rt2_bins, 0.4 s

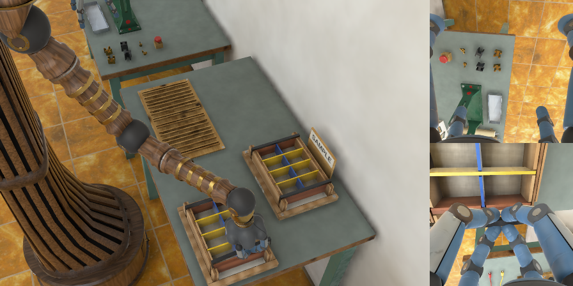R 551 -697 120, 14 0 -99, 72 -69 10, 13, tips 0 -16 178, 15 -2 177, -2 16 178, -16 3 178. L 324 558 281, 8 -1 -100, -65 -76 -4, 195, tips 0 110 179, 110 0 179, 0 -110 179, -110 0 179. Base. Camera 183 -1350 1487, 23 61 -76, 94 -35 0

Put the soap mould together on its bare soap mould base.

0 127 128 125 129 130 126 255 127 128 128 128 128 128 128 128 128 128 128 128 128 128 128 128 128 128 0 128 128 128 128 128 128 128 128 128 128 128 128 128 128 128
